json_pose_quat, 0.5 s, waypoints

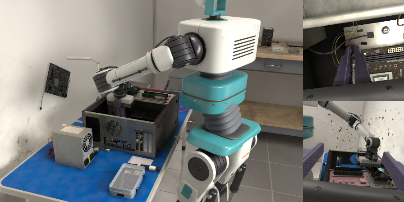R 450 -224 353, -24 97 0, 97 24 0, 128. L 498 116 43, 4 -7 -100, -92 -40 -1, 6. Base. Camera -555 1032 739, 63 -68 -38, -73 -68 1
{"right": {"position": [0.450, -0.224, 0.353], "rotation": [0.556, -0.437, -0.556, -0.437], "gripper": 0.128}, "left": {"position": [0.498, 0.116, 0.043], "rotation": [0.020, 0.836, -0.547, 0.036], "gripper": 0.006}, "base": [0.000, 0.000, 0.000]}

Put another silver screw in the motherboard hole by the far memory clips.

{"left": {"position": [0.498, 0.116, 0.040], "gripper": 0.005}}
